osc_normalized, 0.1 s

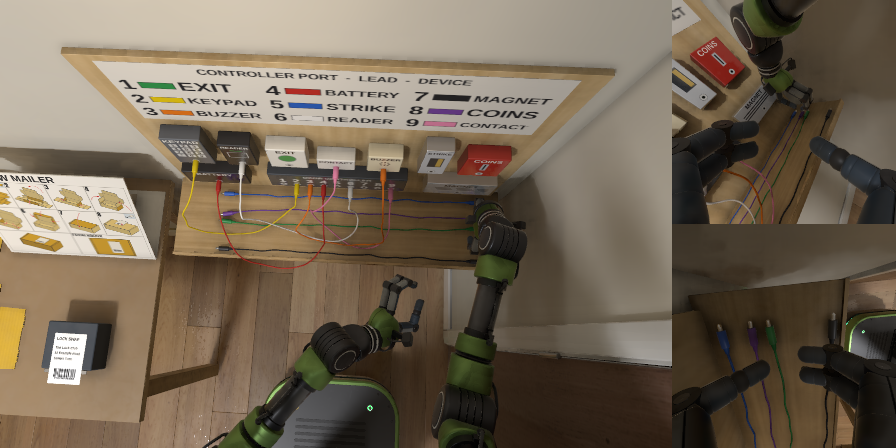R 663 -342 56, 0 0 -100, -100 0 0, 27, tips 0 -22 129, 12 21 130, -12 22 130. L 498 -188 173, 75 -63 -21, -56 -45 -70, 48, tips 0 34 130, 12 -32 131, -12 -32 131. Base. Camera 394 -37 1268, 22 3 -98, 5 -100 -2

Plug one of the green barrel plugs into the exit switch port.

[0.000, 0.000, 0.000, 0.000, 0.000, 0.000, 0.60, 0.000, -0.015, 0.010, 0.000, 0.004, 0.006, 0.000, 0.005, 0.006, 0.000, 0.000, 0.000, 0.000, 0.000, 0.000, 0.23, 0.000, 0.000, 0.000, 0.000, 0.000, 0.000, 0.000, 0.000, 0.000, 0.000, 0.000, 0.000]
